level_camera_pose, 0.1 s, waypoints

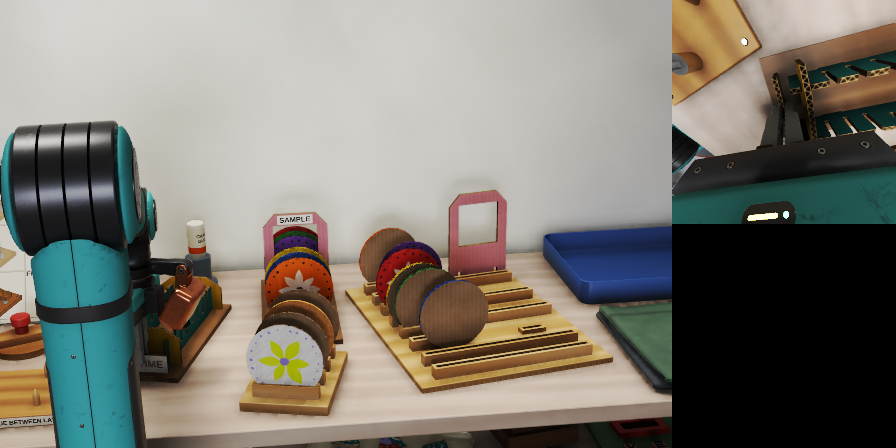R -325 680 1416, 0 100 0, 19 0 98, 5. Camera 716, -1 32 95, 100 3 0
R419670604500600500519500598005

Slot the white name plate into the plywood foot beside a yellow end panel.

R419672604500600500519500598000
